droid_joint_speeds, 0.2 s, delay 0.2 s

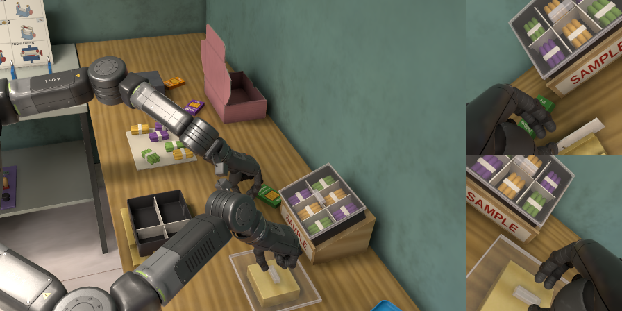R joints 95 51 -77 84 -115 66 -146, 653 -299 81, 4 0 -100, 100 4 4, 26, tips 15 26 125, 24 67 126, 7 67 125, -10 40 66, -22 39 60. L joints 108 1 -104 63 65 -66 73, 670 -52 64, 7 0 -100, -100 -4 -7, 11, tips 15 -34 124, 24 -60 126, 6 -60 125, -10 -40 66, -22 -39 59. Torso joints 188. Base. Camera 332 -930 853, 26 77 -58, 95 -29 4

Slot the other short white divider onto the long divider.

[0.00, 0.00, 0.00, 0.00, 0.00, 0.00, 0.00, 0.73, 0.000, 0.000, 0.000, 0.000, 0.000, 0.000, 0.000, 0.000, 0.000, 0.000, 0.000, 0.000, 0.000, 0.000, 0.000, -0.03, 0.00, -0.01, 0.00, -0.03, 0.02, 0.02, 0.88, 0.000, 0.000, 0.000, 0.000, 0.000, 0.000, 0.000, 0.000, 0.000, 0.000, 0.000, 0.000, 0.000, 0.000, 0.000, 0.000, 0.000, 0.000, 0.00]
